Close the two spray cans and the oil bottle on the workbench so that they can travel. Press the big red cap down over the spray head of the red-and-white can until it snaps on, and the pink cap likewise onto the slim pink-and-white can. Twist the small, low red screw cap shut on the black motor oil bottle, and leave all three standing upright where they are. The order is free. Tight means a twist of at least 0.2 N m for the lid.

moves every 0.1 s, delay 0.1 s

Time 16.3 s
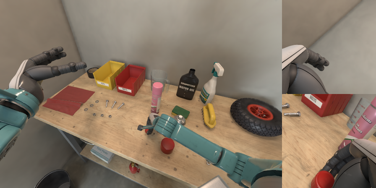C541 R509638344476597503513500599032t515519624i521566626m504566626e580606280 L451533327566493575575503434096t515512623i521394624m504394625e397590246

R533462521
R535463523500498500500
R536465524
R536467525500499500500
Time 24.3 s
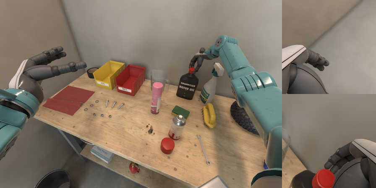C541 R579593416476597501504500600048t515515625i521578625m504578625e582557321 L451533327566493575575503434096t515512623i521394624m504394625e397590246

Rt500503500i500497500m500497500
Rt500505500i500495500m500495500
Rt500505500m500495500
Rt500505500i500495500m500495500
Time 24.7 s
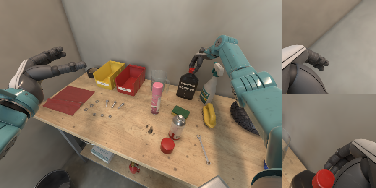C541 R579593416476597501504500600041t515519625i521574625m504575625e582557321 L451533327566493575575503434096t515512623i521394624m504394625e397590246

Rt500504500i500495500m500495500
Rt500505500i500501500m500495500
Rt500501500i500499500m500499500
Rt501514497i500491498m500496498
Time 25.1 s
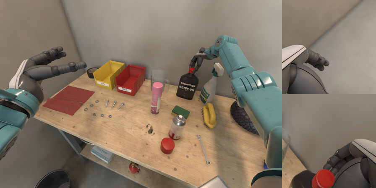C541 R579593416476597501504500600035t515522625i521573625m504571626e582557321 L451533327566493575575503434096t515512623i521394624m504394625e397590246

Rt502524493i499483496m500492497
Rt502522493i499485496
R500500500500502500500t502524492i499484495m500492497
R500503500500509500500i499483495m501491497
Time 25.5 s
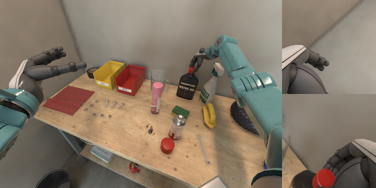C541 R579593416476597501505500600032t515524624i521571625m504570625e582557321 L451533327566493575575503434096t515512623i521394624m504394625e397590246

R500506499500518500500t502525492
R500507499500527500500t503527491i499483495
R500508499500532500500t503530490i499480494m500490497
R500508499499534500500t504534488i499478493m500488496
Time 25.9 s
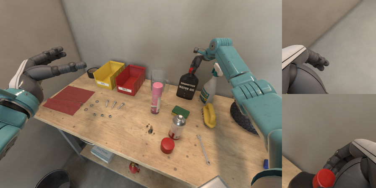C541 R579593417477597509534500594031t515524624i521570625m504570625e584563319 L451533327566493575575503434096t515512623i521394624m504394625e397590246

R500507499499535500500
R500507499499535499500
R500507499499535499500m501489497
R500507499499536500500
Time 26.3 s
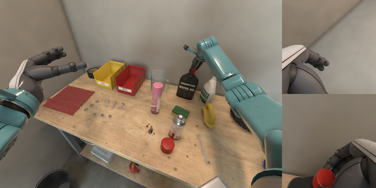C541 R579593417485597520579499562031t516524624i522570625m504569624e578565321 L451533327566493575575503434096t515512623i521394624m504394625e397590246

R499507499499535500500
R499507499498529500500
R500507499498521499500
R500507499499512499500
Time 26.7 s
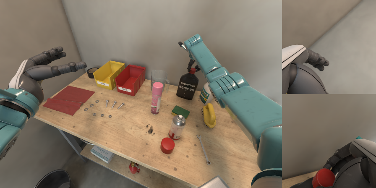C541 R579593416493597524596500527031t516524624i522570625m504570625e568561326 L451533327566493575575503434096t515512623i521394624m504394625e397590246

hold
hold
R501504500t501526492i499483496m500492498
R501502500t500509498i500494499m500497499
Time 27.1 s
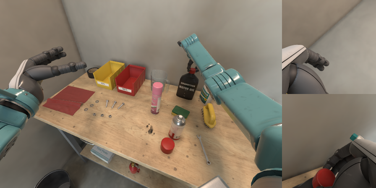C541 R579593416495597525598499521031t516524624i522570625m504570625e564558327 L451533327566493575575503434096t515512623i521394624m504394625e397590246

R501501500t500499500i500501500m500501500
R501500500499499500500t500499500i500501500m500501500
R501499500499491500500t500499500i500502500m500502500
R501499500500482500500t500499500i500502500m500502500e525514491
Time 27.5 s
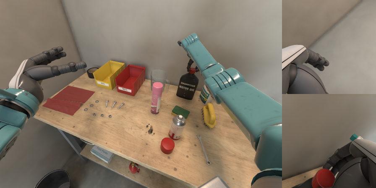C541 R579593416495597523597500523035t516521624i522572625m504571625e564558327 L451533327566493575575503434096t515512623i521394624m504394625e397590246

R501500500500473500500t500494500i500505500m500506500
R502500500500468501500t499493500i499506500m500506500
R501499501500466501500i499503500m500504500
R501499501500465500500t499498500
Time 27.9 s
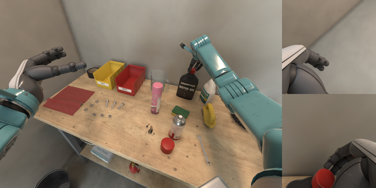C541 R579593416486597519581500559047t516516624i522577625m504577625e575564322 L451533327566493575575503434096t515512623i521394624m504394625e397590246

R501500501500465500500
R501500501500465501500t500501500
R501500502500466501500t500501500
R500499502501467501500
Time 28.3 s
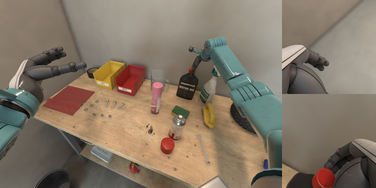C541 R579593416478597509541500591048t515515624i521577625m504578625e584565318 L451533327566493575575503434096t515512623i521394624m504394625e397590246

R500499501501472501500
R500500501500479500500
R500500500500488500500
R500500500
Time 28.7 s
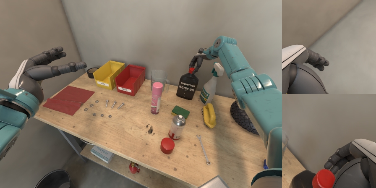C541 R579593416476597501506500600047t515516624i521577625m504578625e583559321 L451533327566493575575503434096t515512623i521394624m504394625e397590246

hold
hold
Rt500503500i500498500m500498500
Rt500505500i500495500m500495500
hold
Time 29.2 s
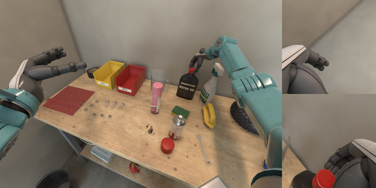C541 R579593416475597501505500600045t515517624i521576625m504577625e582558321 L451533327566493575575503434096t515512623i521394624m504394625e397590246

Rt500504500i500495500m500495500
Rt500504500i500495500m500495500
Ri500501500
Rt499500500i500499500m500501500
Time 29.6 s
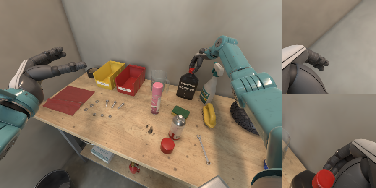C541 R579593416476597501505500600035t516521624i521571625m504571625e582558321 L451533327566493575575503434096t515512623i521394624m504394625e397590246

Rt501513497i500491498m500497499
Rt502524493i499484496m500492497
Rt502521494i499486496
R500500500500501500500t502523494i499484496
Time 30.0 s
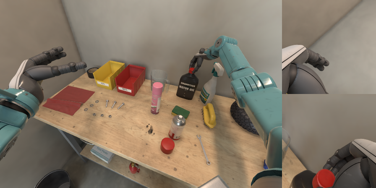C541 R579593416476597501504500600032t515524624i521571625m504570625e582558321 L451533327566493575575503434096t515512623i521394624m504394625e397590246

R500503500500509500500t502525492i499483495m501491497
R500506499500519500500t503527491i499482495
R500507499499527500500t503529490i499481494m501490497
R500508499499532500500t503532488i499478493m501489496
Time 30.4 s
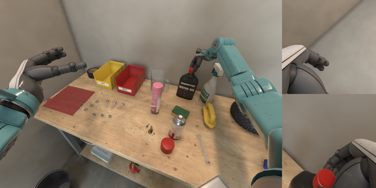C541 R579593417476597507528500596031t516524624i521570625m504570625e584563319 L451533327566493575575503434096t515512623i521394624m504394625e397590246

R500508499499534500500
R500508498499535499500
R500508499499535499500
R500508499499535500500
